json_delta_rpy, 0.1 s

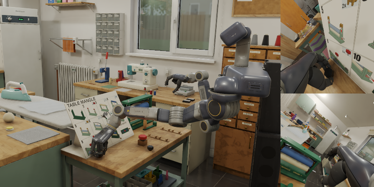R 461 -422 279, 55 -20 -81, 76 -28 58, 56, tips 15 11 125, 23 82 126, 7 82 125, -10 40 66, -22 39 60. L 665 169 23, 0 0 -100, -51 -86 0, 26, tips 15 -25 124, 23 -67 125, 6 -67 125, -10 -40 64, -21 -39 58. Base. Camera 18 1348 644, 34 -91 -22, -94 -35 3

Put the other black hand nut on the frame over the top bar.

{"left": {"position": {"x": -0.1, "y": -0.5, "z": 8.2}, "grip": 0.12, "thumb": {"thumb_x": 0.2, "thumb_y": -2.2, "thumb_z": -0.5}, "index": {"index_x": -0.3, "index_y": 2.3, "index_z": -0.2}, "middle": {"middle_x": 0.0, "middle_y": 2.1, "middle_z": 0.0}, "ring": {"ring_x": 0.0, "ring_y": 0.0, "ring_z": -1.6}}}
